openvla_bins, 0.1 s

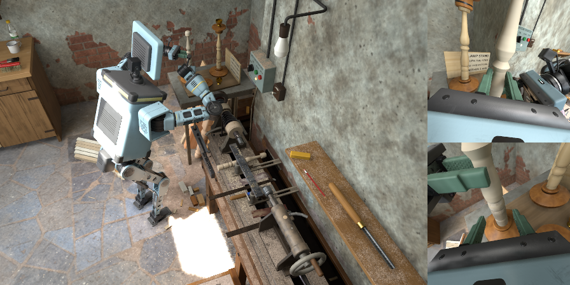R -166 -496 2247, 6 -29 96, 100 4 -5, 59. L -167 -576 2211, 96 22 -17, -27 71 -65, 27. Base. Camera 2450, -1 -69 -72

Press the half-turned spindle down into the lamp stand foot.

128 128 128 128 128 128 138 128 128 128 128 128 128 0 128 128 128
